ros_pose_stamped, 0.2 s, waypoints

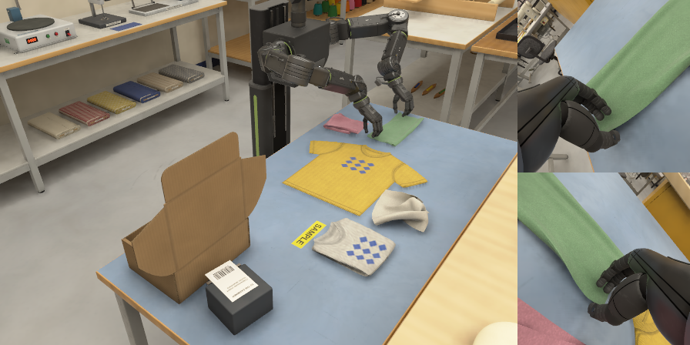R 485 -100 19, -6 -1 -100, 99 11 -6, 23, tips 13 22 104, 18 57 105, 3 57 105, -11 58 102, -24 60 92. L 500 124 20, -5 0 -100, -100 8 5, 24, tips 13 -21 105, 17 -57 106, 4 -58 105, -11 -58 102, -23 -60 92. Base. Camera 1201 -1581 882, -56 63 -55, 76 65 -4
right_pose: {position: {x: 0.4852, y: -0.0998, z: 0.0187}, orientation: {x: -0.666, y: -0.745, z: 0.025, w: 0.019}}
right_gripper: {position: 0.0232}
right_thumb: {thumb_x: 0.0126, thumb_y: 0.0217, thumb_z: 0.1040}
right_index: {index_x: 0.0176, index_y: 0.0574, index_z: 0.1050}
right_middle: {middle_x: 0.0034, middle_y: 0.0575, middle_z: 0.1052}
right_ring: {ring_x: -0.0106, ring_y: 0.0580, ring_z: 0.1022}
right_little: {little_x: -0.0236, little_y: 0.0597, little_z: 0.0916}
left_pose: {position: {x: 0.4999, y: 0.1244, z: 0.0199}, orientation: {x: 0.677, y: -0.736, z: -0.017, w: 0.016}}
left_gripper: {position: 0.0236}
left_thumb: {thumb_x: 0.0126, thumb_y: -0.0213, thumb_z: 0.1045}
left_index: {index_x: 0.0174, index_y: -0.0573, index_z: 0.1058}
left_middle: {middle_x: 0.0036, middle_y: -0.0577, middle_z: 0.1049}
left_ring: {ring_x: -0.0108, ring_y: -0.0579, ring_z: 0.1017}
left_little: {little_x: -0.0229, little_y: -0.0600, little_z: 0.0920}
base: {forward: 0.0000, left: 0.0000, turn_left: 0.000}

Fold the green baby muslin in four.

right_pose: {position: {x: 0.4857, y: -0.0999, z: 0.0183}, orientation: {x: -0.666, y: -0.745, z: 0.024, w: 0.019}}
right_thumb: {thumb_x: 0.0127, thumb_y: 0.0215, thumb_z: 0.1040}
right_index: {index_x: 0.0176, index_y: 0.0576, index_z: 0.1051}
right_middle: {middle_x: 0.0033, middle_y: 0.0566, middle_z: 0.1049}
right_ring: {ring_x: -0.0107, ring_y: 0.0583, ring_z: 0.1023}
right_little: {little_x: -0.0235, little_y: 0.0596, little_z: 0.0916}
left_pose: {position: {x: 0.4999, y: 0.1245, z: 0.0190}, orientation: {x: 0.676, y: -0.736, z: -0.020, w: 0.017}}
left_gripper: {position: 0.0235}
left_thumb: {thumb_x: 0.0127, thumb_y: -0.0210, thumb_z: 0.1045}
left_index: {index_x: 0.0174, index_y: -0.0572, index_z: 0.1058}
left_middle: {middle_x: 0.0036, middle_y: -0.0570, middle_z: 0.1049}
left_ring: {ring_x: -0.0108, ring_y: -0.0578, ring_z: 0.1018}
left_little: {little_x: -0.0228, little_y: -0.0599, little_z: 0.0920}
